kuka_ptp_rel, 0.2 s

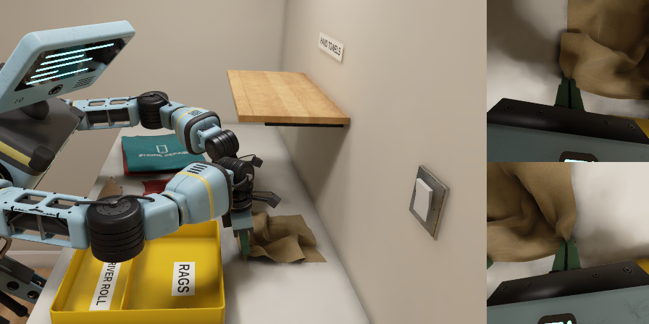R joints 126 26 -88 73 83 -85 -133, 666 -165 30, 18 1 -98, 0 -100 -1, 2. L joints 132 6 -100 63 88 -76 54, 665 16 29, 26 -1 -97, -7 -100 -1, 2. Torso joints 278. Base. Camera 529 -1074 661, 12 91 -40, 99 -11 5

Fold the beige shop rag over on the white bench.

R: PTP_REL {A1 0.00, A2 -2.71, A3 -0.21, A4 1.26, A5 -2.02, A6 0.74, A7 4.16}
R: GRIP(0.9)
L: PTP_REL {A1 1.25, A2 5.45, A3 -1.57, A4 6.65, A5 -0.96, A6 1.43, A7 3.10}
L: GRIP(0.4)
SET_torso({t1 1.7})
